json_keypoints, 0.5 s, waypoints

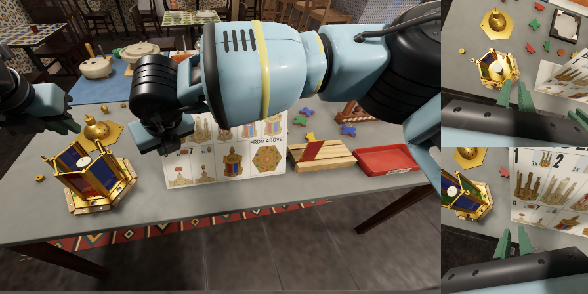R 471 132 230, 33 22 -92, 55 -84 0, 16. L 479 336 286, 42 7 -90, 19 -98 1, 16. Base. Head 0 47. Camera 172 1 555, 68 0 -73, 0 -100 0
{"right": {"points": [431.5, 105.5, 340.2, 461.3, 146.8, 230.1, 481.3, 116.4, 230.1]}, "left": {"points": [427.9, 327.4, 394.6, 482.1, 318.1, 286.4, 475.0, 353.8, 285.9]}, "base": [0.0, 0.0, 0.000], "head": [-0.001, 0.822]}

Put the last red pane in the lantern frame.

{"right": {"points": [497.6, -96.0, 319.1, 503.8, -47.4, 207.8, 537.9, -67.0, 208.1]}, "left": {"points": [428.1, 326.5, 394.8, 482.3, 317.3, 286.5, 475.2, 353.0, 286.1]}, "base": [0.0, -0.1, 0.000]}
